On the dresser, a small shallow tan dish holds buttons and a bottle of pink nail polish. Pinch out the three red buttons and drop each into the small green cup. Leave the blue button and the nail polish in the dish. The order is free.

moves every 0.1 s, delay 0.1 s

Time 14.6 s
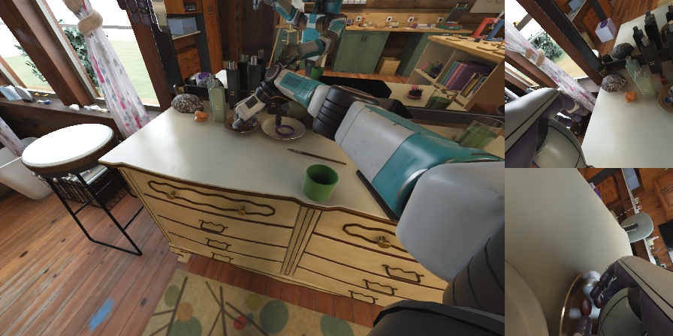C542 R493591410478593530417499444010t518527604i517568605m506536587r491531578l481532570e548541337 L459503354500600500551500414093t515510622i521397619m504395623r487394619l472398598e427488270

Rt500502500i500498500
Rt500505500i501496500
hold
Ri501495500
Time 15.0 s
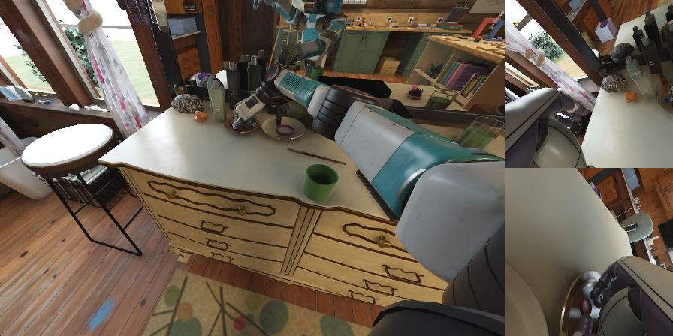C542 R493591409478593530417499444006t518530604i518566605m506536587r491531578l481532570e548541337 L459503354500600500551500414093t515510622i521397619m504395623r487394619l472398598e427488270

Ri500495499
Rt500501500
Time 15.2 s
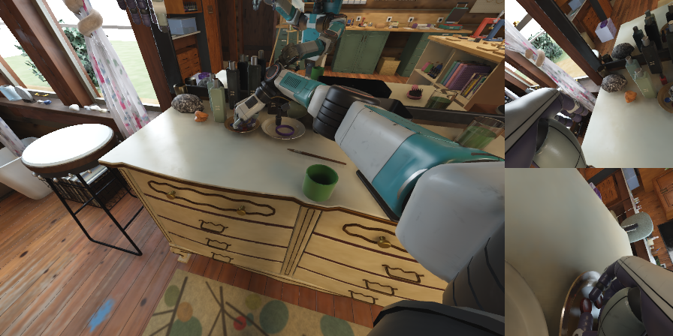C542 R493591409478593530417499444003t518532604i518564605m506536587r491531578l481532570e548541337 L459503354500600500551500414093t515510622i521397619m504395623r487394619l472398598e427488270

Rt500498500i500499500l501500500
Rt500501499i500498499m500499497r500499496l501499498
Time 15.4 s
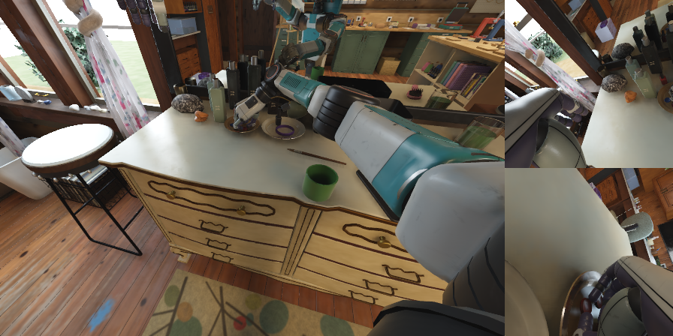C542 R493591409478593530417499444003t518532604i518563604m506536587r491531578l481532570e548541337 L459503354500600500551500414093t515510622i521397619m504395623r487394619l472398598e427488270

R500501500t500502498m500498496l502499496
R500498500t501504498i501496498m500498496r500499496
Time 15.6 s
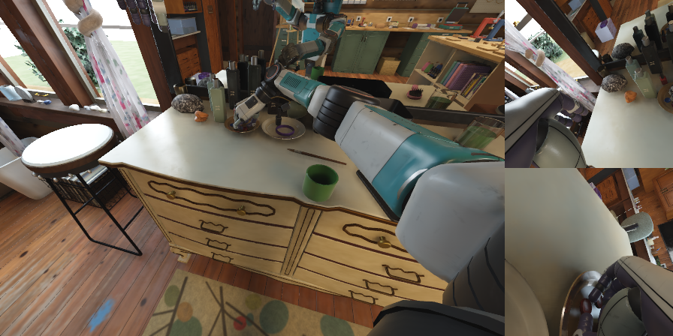C542 R493591409478593530417499444003t518531604i518563604m506536585r491531577l482532569e548541337 L459503354500600500551500414093t515510622i521397619m504395623r487394619l472398598e427488270

R501494500m500498496r500499496l502499496
R501490499i501496499m500498496r500499496l501499496
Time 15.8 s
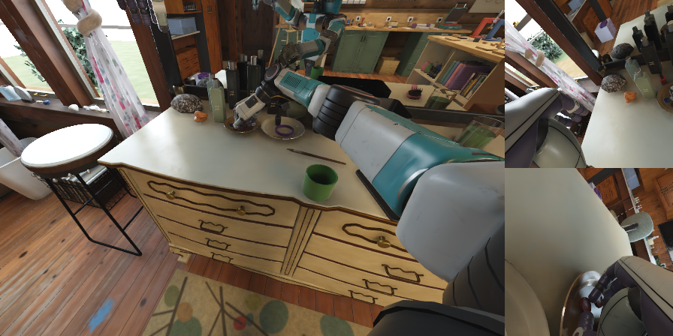C542 R493590410478593531417499444000t518533603i519561604m506534583r491530575l483531566e548541337 L459503354500600500551500414093t515510622i521397619m504395623r487394619l472398598e426488270

R501487496t499502500i500497499m500499496r500499496l501499496
R505484489499500499500t499501500m500499497r500499496l500500498e525491499
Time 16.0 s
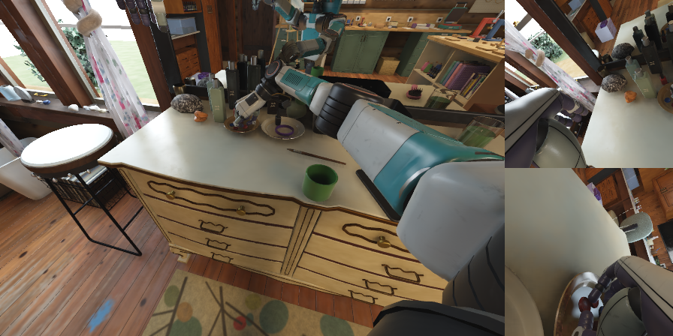C542 R493588409478593531417499444000t519533603i519562604m506533580r492530573l483531564e550540337 L458503354500600500551500414093t515510622i521397619m504395623r487394619l472398598e426488270

R511482481i500497499m500500498e538490497
R519483471497500499500m500501499r500500498l500501501
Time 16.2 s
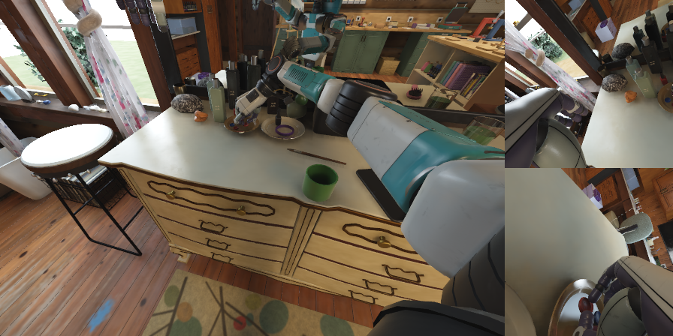C542 R495584406479593530417500444000t518534604i518562604m506533579r492529571l483530562e555539337 L458503354500600500551500414093t515510622i521397619m504395623r487394619l472398598e426488270

R525486461496499498500
R528490457495499497500
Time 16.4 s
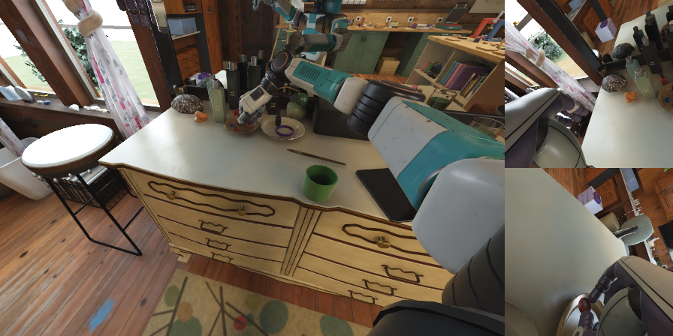C542 R499580399481594528417499444000t518533604i518561604m506533578r492529570l483531562e565538335 L458504354500600500551500414093t515510622i521397619m504395623r487394619l472398598e426489270

R529492456494499496500t500502499i501496498
R529493455493499496500t500503499m500500499r500500498e542490481
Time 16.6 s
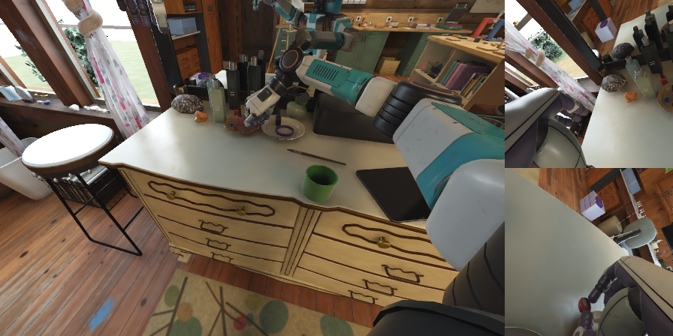C542 R506578389483595525417500444000t518533604i518561605m506534578r492529570l483531562e577538331 L459504354500600500551500414093t515510622i521397619m504395623r487394619l472398598e426489270

R528495455493499496500i501495498m500500498r500500497l501500500
R528496456493499496500t500504498m500499497l501500499
